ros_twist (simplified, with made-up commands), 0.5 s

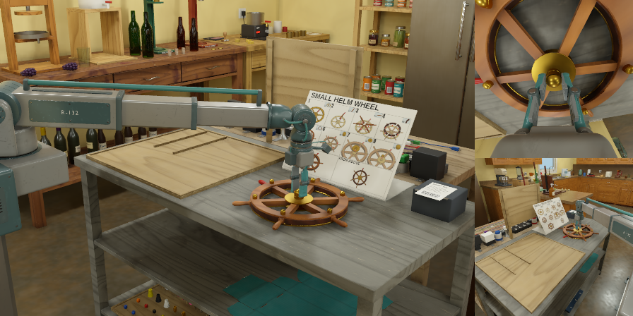R 679 -539 52, 0 0 -100, -28 -96 0, 28. Camera -557 -1486 703, 67 66 -33, 70 -72 0

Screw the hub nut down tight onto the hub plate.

twist: {linear: {x: 0.000, y: 0.000, z: 0.000}, angular: {x: 0.00, y: 0.00, z: 1.93}}
gripper: {position: 0.037}
